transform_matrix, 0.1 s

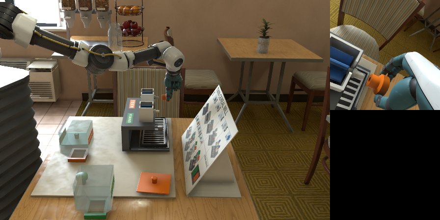R 472 -610 933, -15 0 -99, 95 27 -14, 33, tips 15 23 124, 24 74 126, 6 68 124, -10 43 56, -22 42 51. Base. Camera -857 -1081 1516, 85 31 -42, 35 -94 2
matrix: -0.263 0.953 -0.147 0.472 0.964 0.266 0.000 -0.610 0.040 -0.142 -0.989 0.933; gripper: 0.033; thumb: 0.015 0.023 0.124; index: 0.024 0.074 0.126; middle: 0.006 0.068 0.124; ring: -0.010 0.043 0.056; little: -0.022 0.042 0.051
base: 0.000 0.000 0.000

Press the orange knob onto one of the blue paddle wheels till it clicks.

matrix: -0.263 0.953 -0.148 0.471 0.964 0.266 0.001 -0.610 0.040 -0.142 -0.989 0.934; gripper: 0.018; thumb: 0.017 0.033 0.122; index: 0.022 0.063 0.124; middle: 0.006 0.067 0.124; ring: -0.010 0.043 0.057; little: -0.021 0.042 0.051
